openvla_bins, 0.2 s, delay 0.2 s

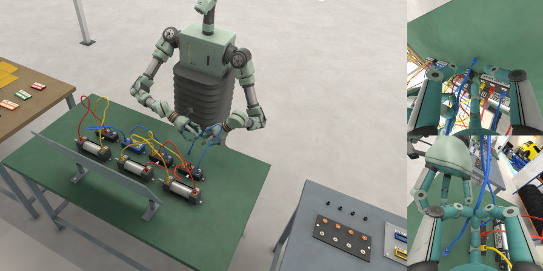R -26 10 1458, 78 62 -7, -52 59 -62, 2, tips 0 -12 132, 7 5 132, -5 4 132. L 14 31 1536, -65 48 59, 75 53 41, 40, tips 0 28 146, 24 -14 146, -24 -14 146. Base. Camera 1234, 6 -70 -71

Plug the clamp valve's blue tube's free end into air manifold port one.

128 128 128 128 128 128 0 128 128 128 128 128 128 128 128 128 128 128 128 128 128 128 71 128 128 128 128 128 128 128 128 128 128 128 128
